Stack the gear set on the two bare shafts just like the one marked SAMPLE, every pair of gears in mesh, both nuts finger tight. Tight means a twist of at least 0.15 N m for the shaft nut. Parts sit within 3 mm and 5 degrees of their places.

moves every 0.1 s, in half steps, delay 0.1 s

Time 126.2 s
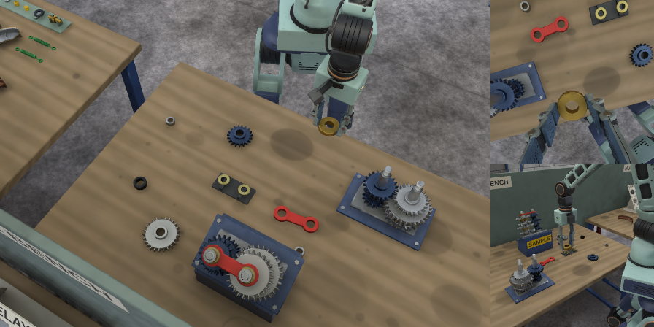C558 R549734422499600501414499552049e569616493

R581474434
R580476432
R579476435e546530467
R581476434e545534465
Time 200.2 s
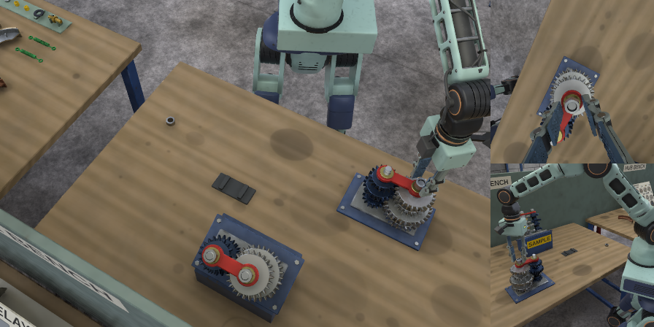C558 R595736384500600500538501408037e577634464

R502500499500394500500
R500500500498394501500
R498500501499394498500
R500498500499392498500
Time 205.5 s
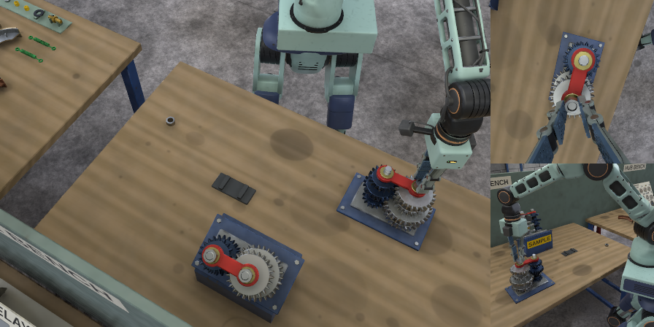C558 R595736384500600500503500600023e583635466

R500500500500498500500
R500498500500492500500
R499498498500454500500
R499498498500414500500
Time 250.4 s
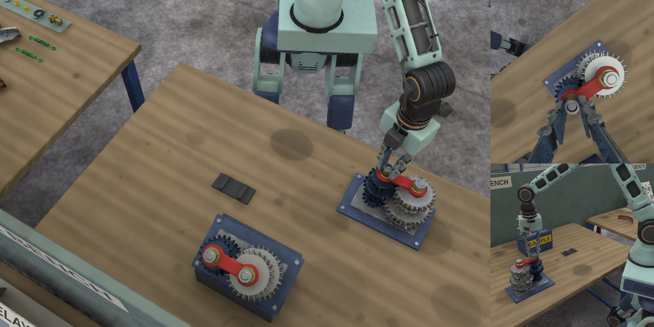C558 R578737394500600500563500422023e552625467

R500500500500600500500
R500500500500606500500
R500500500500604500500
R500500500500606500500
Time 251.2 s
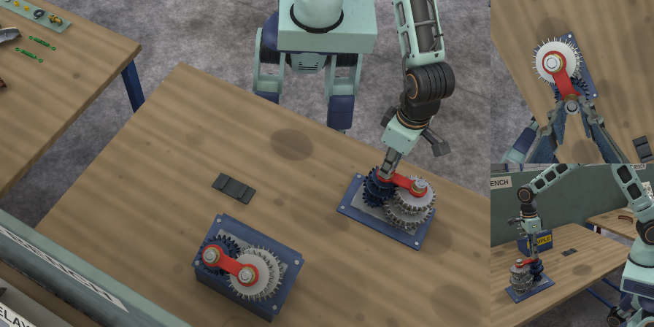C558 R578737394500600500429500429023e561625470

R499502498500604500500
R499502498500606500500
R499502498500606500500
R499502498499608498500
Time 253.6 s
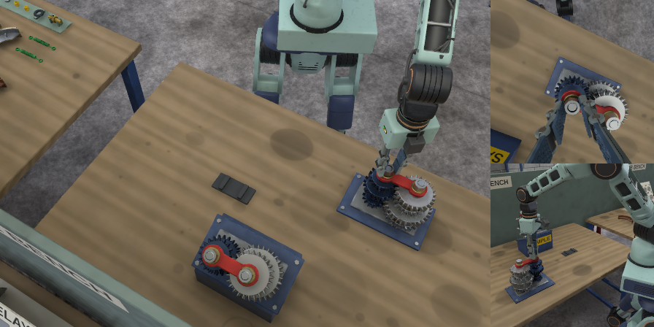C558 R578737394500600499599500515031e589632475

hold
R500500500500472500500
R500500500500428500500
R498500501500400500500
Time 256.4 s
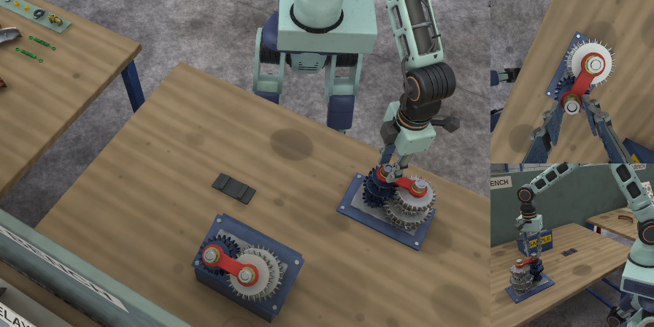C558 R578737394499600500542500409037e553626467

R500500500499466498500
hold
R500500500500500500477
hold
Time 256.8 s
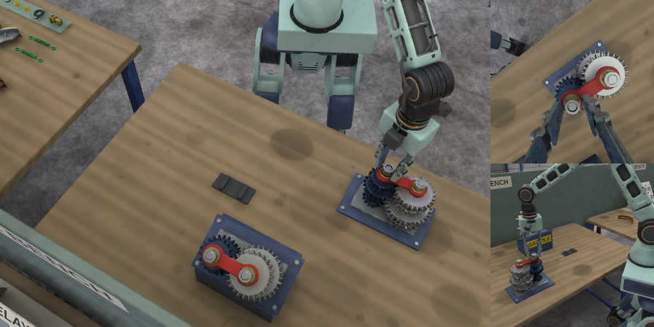C558 R578737394500600500563500423037e551626467

hold
hold
hold
hold
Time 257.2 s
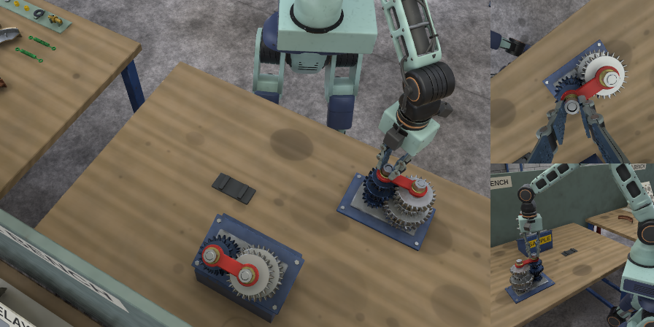C558 R578737394500600500563500422024e552626467

hold
R500500500500528500500
R500500500500572500500
R500500500500598500500
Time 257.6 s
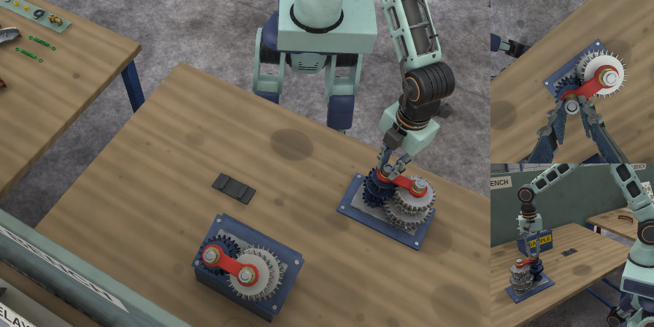C558 R578737394500600500556500417023e552626467

R500500500500604500500
R500500500500604500500
R500500500500604500500e530500507
R500502500500606500500
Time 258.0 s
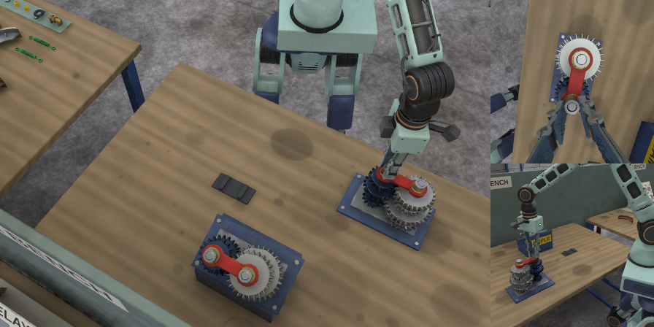C558 R578737394500600500473500404023e559625469

R500502500500606500500
R499502498502608499500
R499502498502606499500
R499502498500608500500
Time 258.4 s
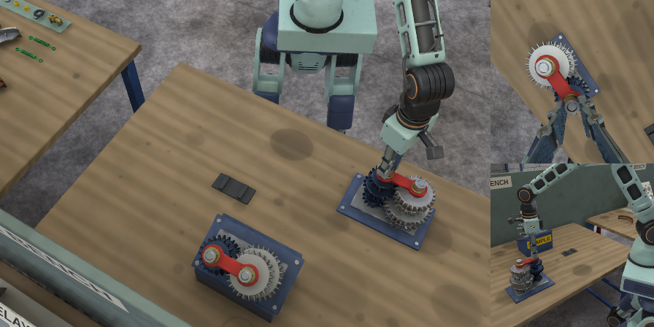C558 R578737394500600500417500444023e562625470

R499502498500604500500
R499502498500604500500
R499502498500604500500
R499502498500608500500
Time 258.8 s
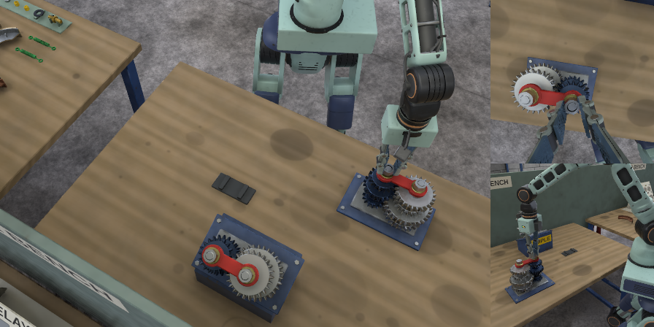C558 R578737394500600500402500521023e567626471

R499502498500606500500
R497502499500606500500e529506505
R497502499500604500500
R497502499500606500500
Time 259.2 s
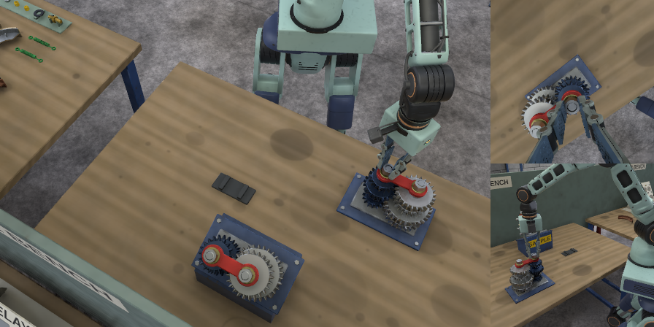C558 R578737394500600500457500590023e575627472

R497502499500606500500
R497502499500608500500
R498502501500606500500
R498502501500604500500
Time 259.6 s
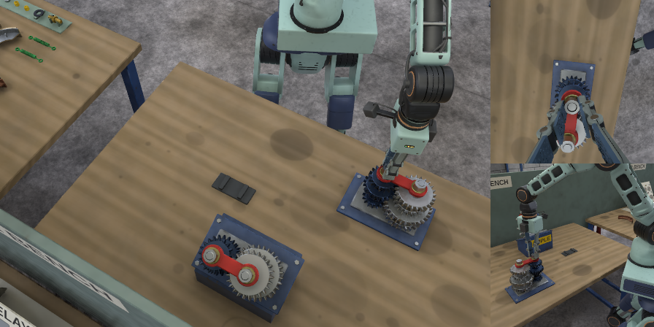C558 R578737394500600500535500594023e580629473

R498502501502606499500e535514503
R498502501502606499500
R498502501500606500500
R498502501500578500500
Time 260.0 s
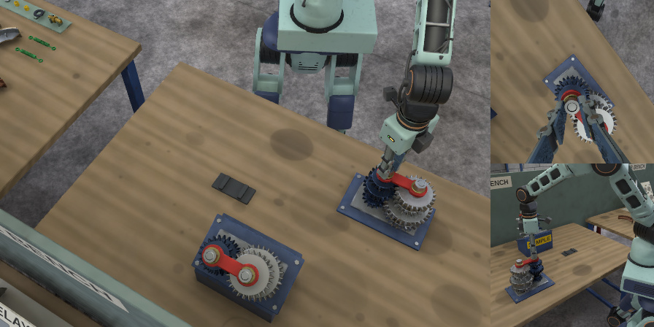C558 R578737394500600500587500549023e586631474

R498502501502536499500
hold
hold
R501502502500498500515
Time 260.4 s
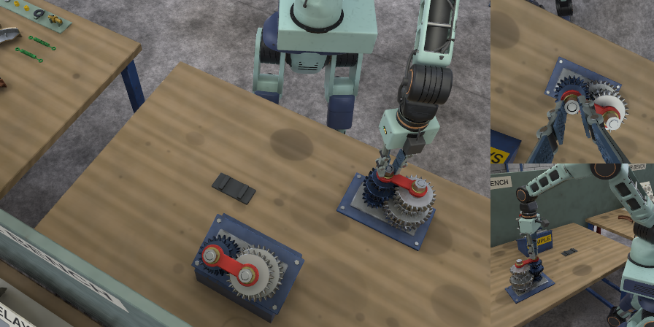C558 R578737394500600500599500515023e589632474

R501502502500498500514
hold
hold
R500500500500490500500
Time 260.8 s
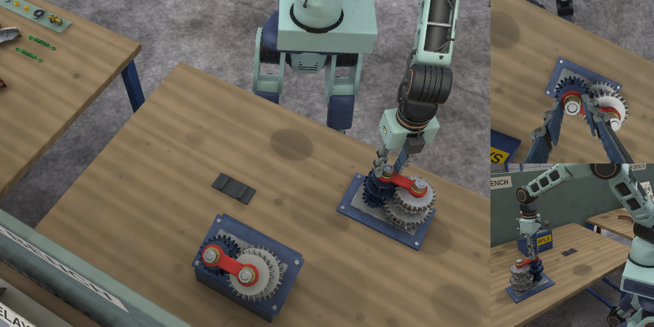C558 R578737394500600500599500515037e589632474

R500500500500448500500
R500500500500408500500
R499498498500392500500
R500500500500392500500
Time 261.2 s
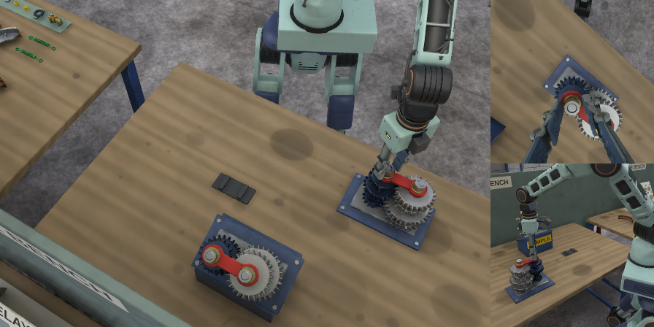C558 R578737394500600500587500550037e585631474

R500500500500390500500
R500500500500390500500
R500498500499390498500
R500498500499392498500
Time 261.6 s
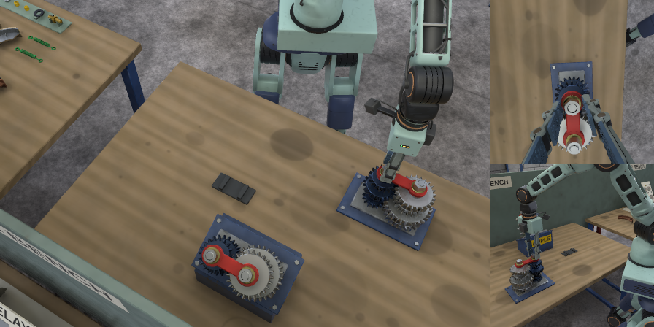C558 R578737394500600500510500600037e576627472

R500500500500392500500
R500500500500390500500
R500500500500388500500
R500500500500388500500
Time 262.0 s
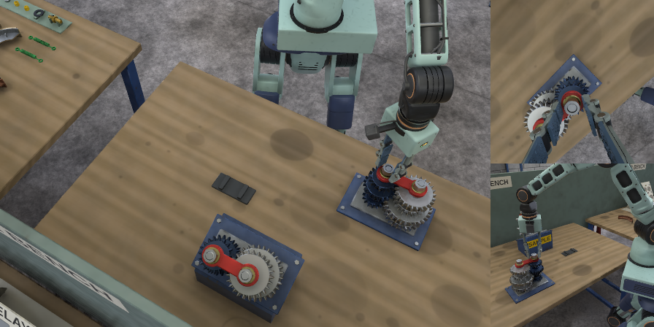C558 R578737394500600500442500581037e572626472

R500500500500392500500e480496498
R500500500499390498500
R500500500499388498500
R497500499500390500500
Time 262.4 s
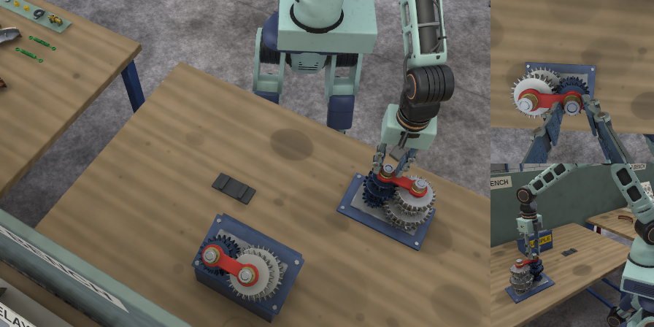C558 R578737394500600500400500500037e565625470

R500500500500392500500
R500500500500388500500
R500500500498390501500
R500500500498388501500
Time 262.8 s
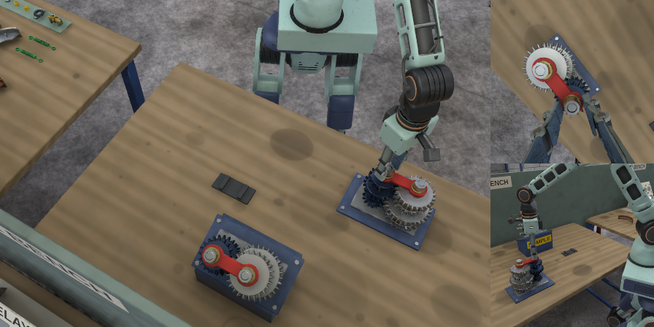C558 R578737394500600500433500426037e560625469

R500498500500390500500
R500498500500392500500
R500500500500388500500
R500502500500388500500
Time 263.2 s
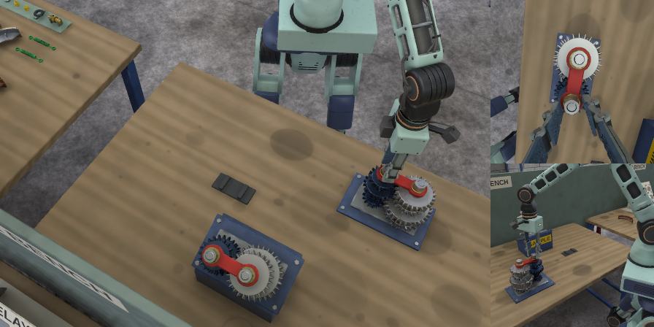C558 R578737394500600500511500401037e554625468

R500500500500392500500e483502495
R500500500500390500500
R500500500500390500500
R498502501500390500500
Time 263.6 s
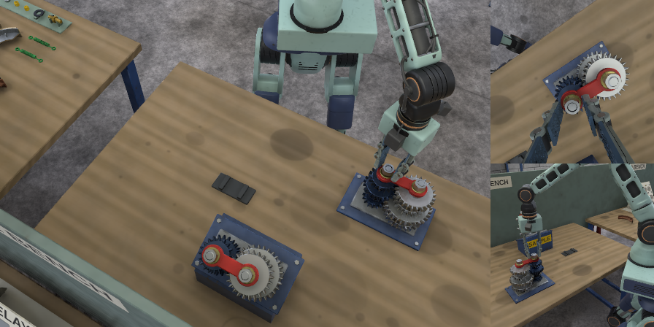C558 R578737394500600500574500433037e551626467

R500500500500390500500
R500500500500402500500
R500500500500442500500
hold
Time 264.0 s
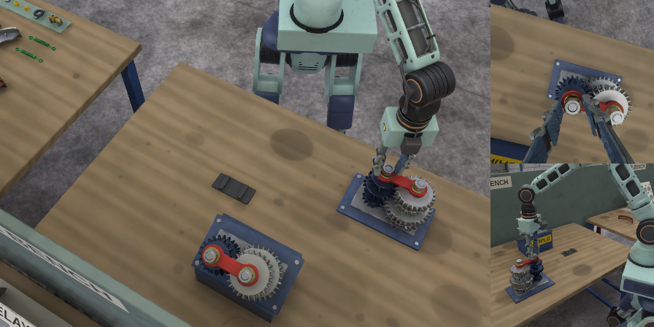C558 R578737394500600500600500508037e546627465

hold
R500500500500500500477
hold
hold
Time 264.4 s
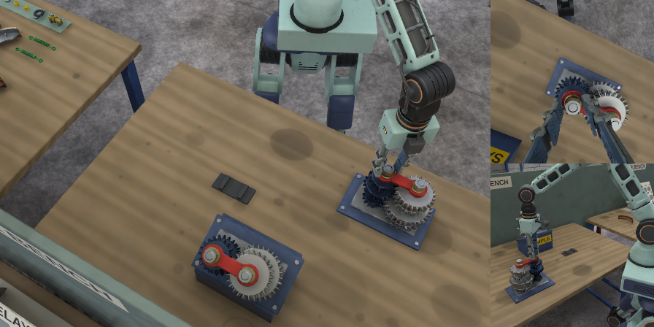C558 R578737394500600500599500516033e545627465

hold
hold
hold
R497500499500512500500
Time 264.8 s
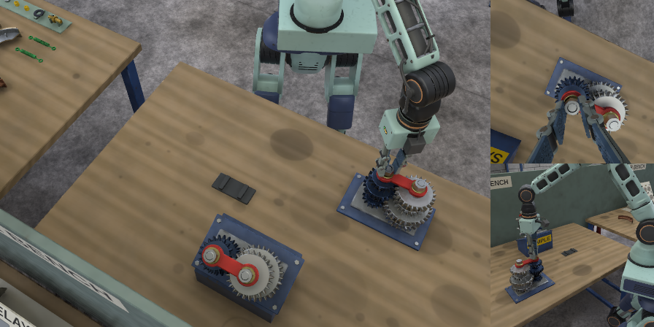C558 R578737394500600500599500516023e545627465

R497500499500552500500
R498500501500590500500
R498500501500608500500
R497500499500612500500
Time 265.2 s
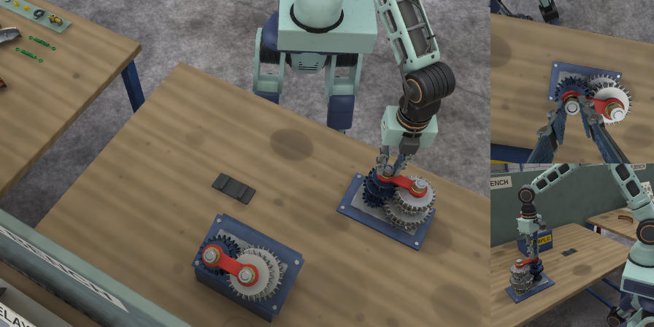C558 R578737394500600500598500481023e547627466

R497500499500612500500
R497500499500612500500
R498500501500610500500
R498500501500610500500
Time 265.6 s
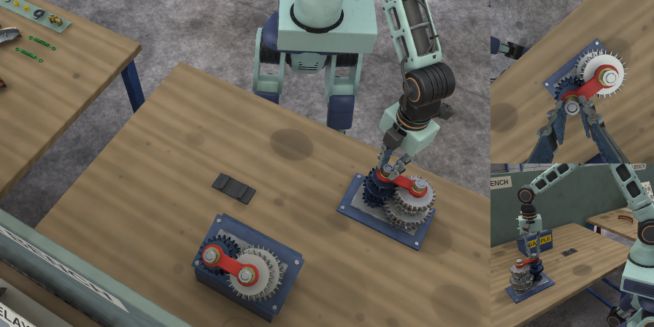C558 R578737394500600500540500408023e554625468

R498500501500608500500
R498500501500612500500
R498500501500612500500e530500509
R498500501500612500500
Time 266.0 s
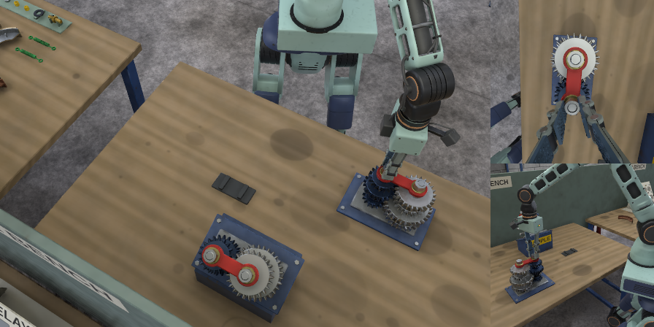C558 R578737394500600500470500405023e558625469

R498500501500608500500
R498500501500608500500
R498500501502610499500
R498500501502608499500
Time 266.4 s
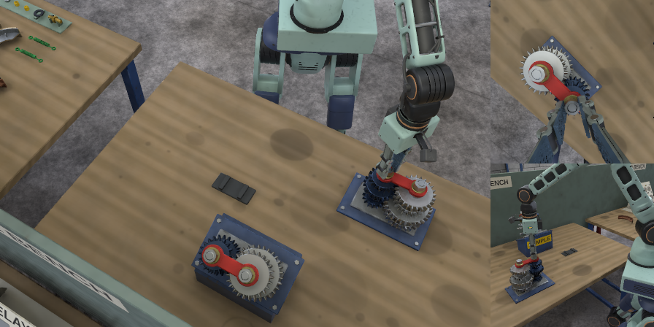C558 R578737394500600500405500469023e565625470

R500500500500612500500
R500500500500610500500
R500500500500612500500
R500500500500612500500
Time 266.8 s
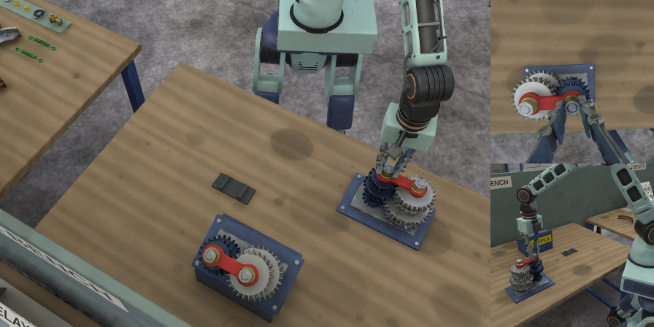C558 R578737394500600500408500540023e569626471

R500500500499610498500e531506504
R500502500499608498500
R500502500500608500500
R500502500502610499500
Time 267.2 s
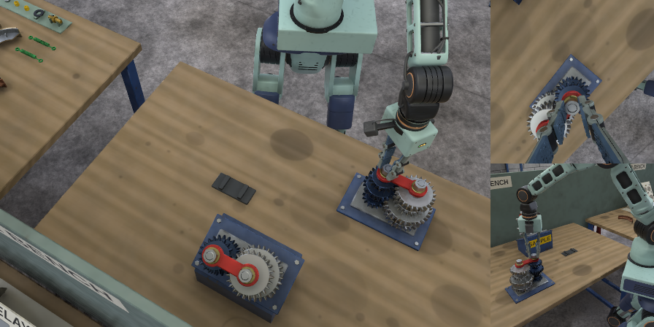C558 R578737394500600500479500598023e577627473

R500502500500610500500
R500502500500610500500
R500502500502610499500
R500502500502610499500
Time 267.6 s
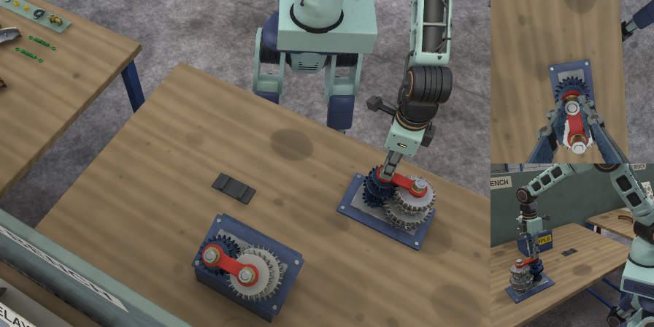C558 R578737394500600500558500581023e583630474

R500502500502610499500
R500502500502600499500
R500502500500558500500
R500502500500518500500
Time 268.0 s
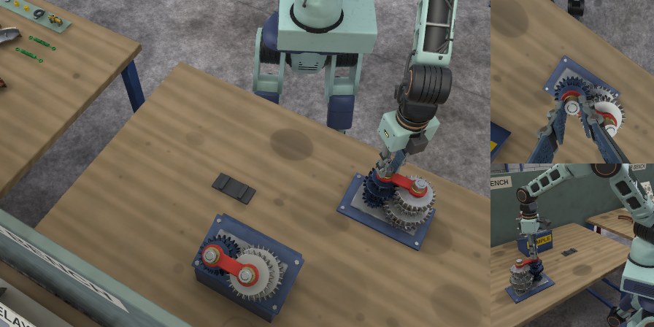C558 R578737394500600500598500518023e588632474

hold
hold
R500502500500500500515
R500502500500500500514
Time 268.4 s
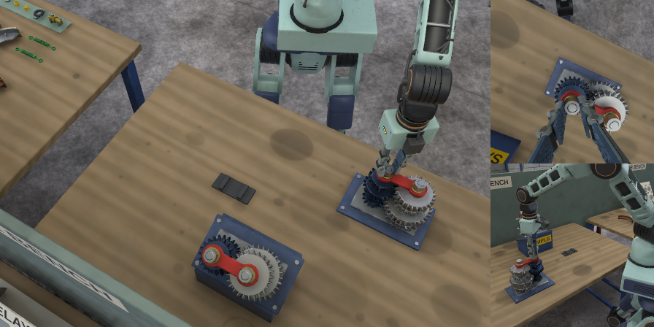C558 R578737394500600500599500515023e588632474

hold
hold
R500500500500488500500
R500500500500448500500e490496497
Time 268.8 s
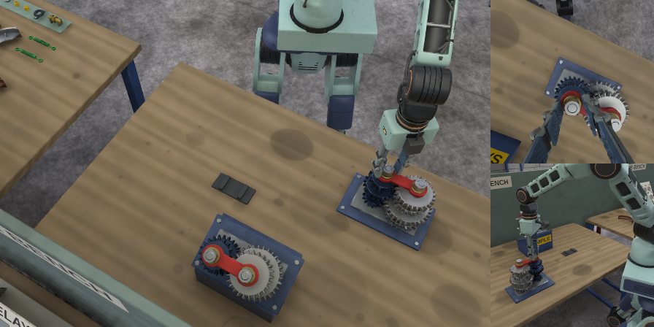C558 R578738394500600500599500516037e588632474

R500498500500410500500
R500498500500394500500
R499500498500390500500
R499500498500390500500
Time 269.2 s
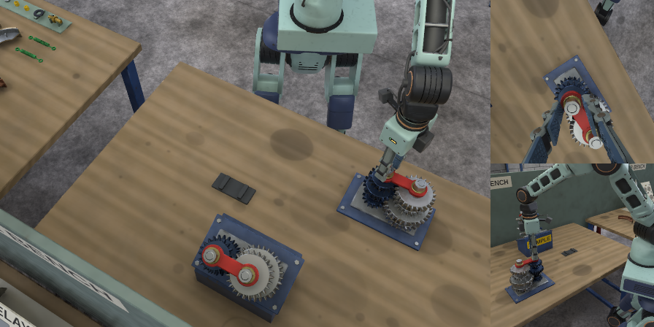C558 R578738394500600500567500574037e584630474

R500500500500388500500
R500498500499390498500
R500500500499390498500
R500500500498390501500
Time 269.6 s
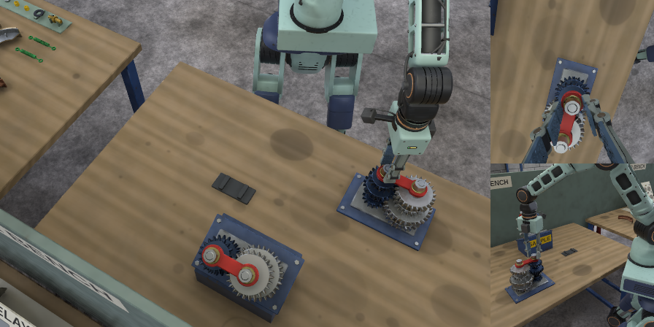C558 R578738394500600500479500598037e575627472

R500498500498392501500
R501500502500390500500
R500500500500390500500
R500500500500390500500
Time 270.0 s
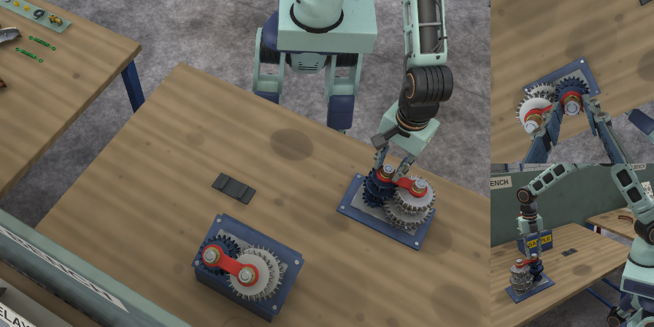C558 R578738394500600500419500559037e571626471

R500500500500392500500
R500500500500390500500
R500500500500388500500
R498500501500390500500e482500496
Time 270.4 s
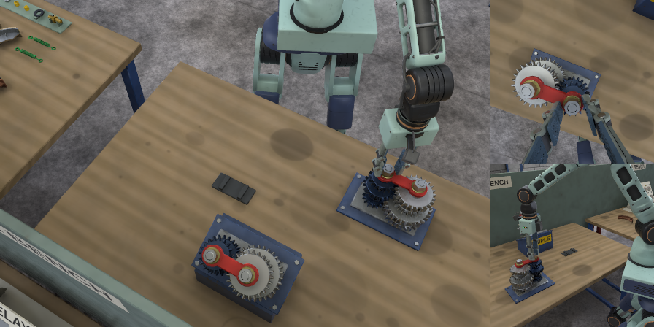C558 R578738394500600500402500479037e565625470

R500500500500392500500
R500500500500390500500
R497498499500390500500
R500500500500388500500
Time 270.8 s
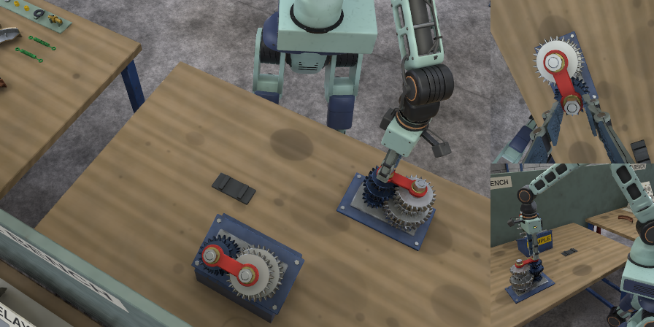C558 R578738394500600500450500414037e560625469

R500500500500390500500
R500500500498390501500
R500500500498392501500
R500500500500390500500
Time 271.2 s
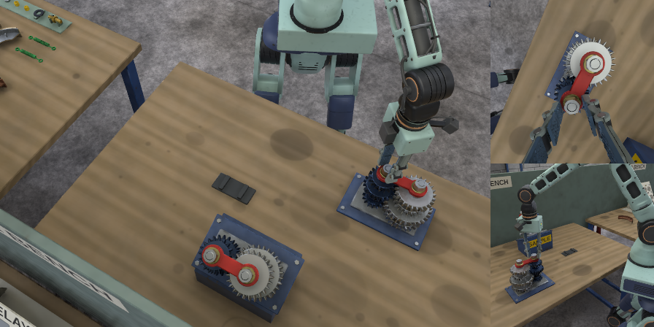C558 R578738394500600500531500405037e555625468

R500500500500390500500
R500500500500390500500
R500500500500392500500
R500500500500390500500
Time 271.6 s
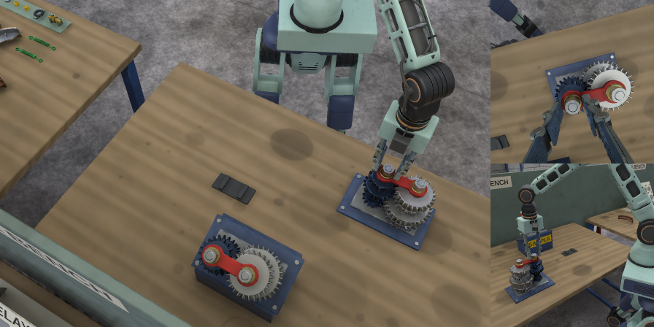C558 R578738394500600500595500469037e548627466

R500500500500400500500
R500500500500442500500
hold
hold
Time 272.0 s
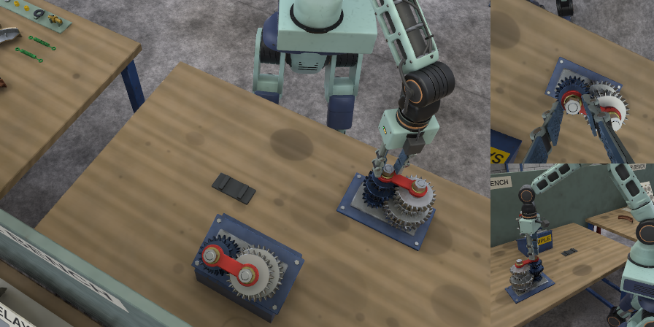C558 R578738394500600500599500516037e544627465

R500500500500502500477
hold
hold
hold
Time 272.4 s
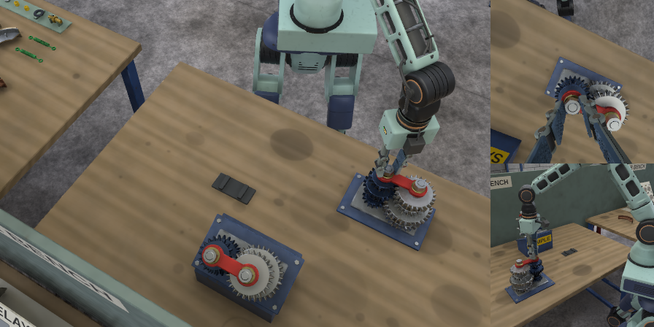C558 R578738394500600500599500516024e544627465

R498500501
hold
R498500501500510500500
R498500501500550500500e519496506
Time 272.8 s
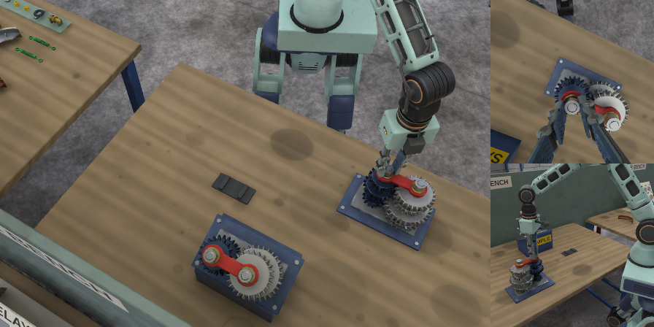C558 R578738394500600500599500513023e544627465

R498500501500588500500
R498500501500604500500
R498500501500606500500
R498500501500608500500
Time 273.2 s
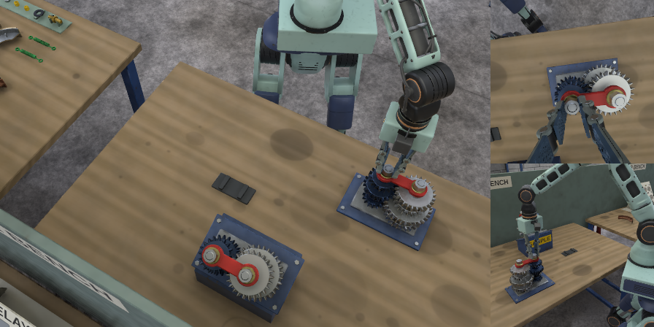C558 R578738394500600500583500444023e550626467

R498500501500610500500
R498502501500606500500
R500502500500606500500
R500502500500606500500
